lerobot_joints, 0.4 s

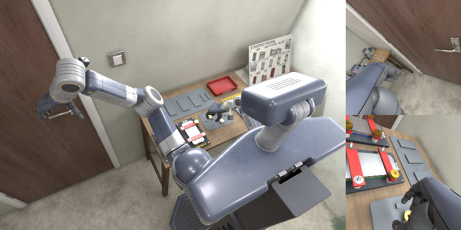R joints 67 15 -63 109 38 -86 -36, 430 -180 926, 0 0 -100, 74 67 0, 22, tips 15 21 124, 15 72 125, 6 43 74, -10 40 66, -22 39 60. L joints 10 107 44 73 -73 -107 -26, 424 528 1367, 0 0 -100, -59 -80 0, 96, tips 15 12 123, 21 -106 124, 4 -106 125, -13 -107 122, -28 -104 102. Torso joints 657. Base. Camera -95 392 1919, 53 -29 -80, -44 -90 4
{"right_j1.pos": 67.3, "right_j2.pos": 15.3, "right_j3.pos": -63.3, "right_j4.pos": 109.4, "right_j5.pos": 38.5, "right_j6.pos": -85.8, "right_j7.pos": -35.9, "right_grip.pos": 23, "right_thumb_x.pos": 14.7, "right_thumb_y.pos": 20.6, "right_thumb_z.pos": 124.3, "right_index_x.pos": 14.9, "right_index_y.pos": 72.3, "right_index_z.pos": 125.0, "right_middle_x.pos": 6.0, "right_middle_y.pos": 43.4, "right_middle_z.pos": 74.3, "right_ring_x.pos": -9.8, "right_ring_y.pos": 39.8, "right_ring_z.pos": 66.2, "right_little_x.pos": -21.5, "right_little_y.pos": 38.7, "right_little_z.pos": 59.8, "left_j1.pos": 9.7, "left_j2.pos": 107.2, "left_j3.pos": 43.7, "left_j4.pos": 72.6, "left_j5.pos": -73.2, "left_j6.pos": -106.7, "left_j7.pos": -25.8, "left_grip.pos": 100, "left_thumb_x.pos": 15.1, "left_thumb_y.pos": 12.0, "left_thumb_z.pos": 123.1, "left_index_x.pos": 21.1, "left_index_y.pos": -105.7, "left_index_z.pos": 124.2, "left_middle_x.pos": 4.0, "left_middle_y.pos": -106.2, "left_middle_z.pos": 125.3, "left_ring_x.pos": -12.5, "left_ring_y.pos": -106.9, "left_ring_z.pos": 121.5, "left_little_x.pos": -28.1, "left_little_y.pos": -104.4, "left_little_z.pos": 102.2, "t1.pos": 657.4, "forward.pos": 0.0, "left.pos": 0.0, "turn_left.pos": 0.0}

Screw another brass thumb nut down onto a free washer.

{"right_j1.pos": 75.2, "right_j2.pos": 22.1, "right_j3.pos": -60.1, "right_j4.pos": 101.7, "right_j5.pos": 53.2, "right_j6.pos": -92.0, "right_j7.pos": -55.7, "right_grip.pos": 23, "right_thumb_x.pos": 14.8, "right_thumb_y.pos": 20.8, "right_thumb_z.pos": 124.3, "right_index_x.pos": 14.4, "right_index_y.pos": 73.0, "right_index_z.pos": 125.1, "right_middle_x.pos": 5.7, "right_middle_y.pos": 43.7, "right_middle_z.pos": 73.9, "right_ring_x.pos": -9.8, "right_ring_y.pos": 39.9, "right_ring_z.pos": 66.2, "right_little_x.pos": -21.3, "right_little_y.pos": 38.7, "right_little_z.pos": 59.9, "left_j1.pos": 9.7, "left_j2.pos": 107.2, "left_j3.pos": 43.7, "left_j4.pos": 72.6, "left_j5.pos": -73.2, "left_j6.pos": -106.7, "left_j7.pos": -25.8, "left_grip.pos": 100, "left_thumb_x.pos": 15.1, "left_thumb_y.pos": 12.0, "left_thumb_z.pos": 123.1, "left_index_x.pos": 21.1, "left_index_y.pos": -105.7, "left_index_z.pos": 124.2, "left_middle_x.pos": 4.0, "left_middle_y.pos": -106.2, "left_middle_z.pos": 125.3, "left_ring_x.pos": -12.5, "left_ring_y.pos": -106.9, "left_ring_z.pos": 121.5, "left_little_x.pos": -28.1, "left_little_y.pos": -104.4, "left_little_z.pos": 102.2, "t1.pos": 657.2, "forward.pos": 0.2, "left.pos": 0.1, "turn_left.pos": 0.0}
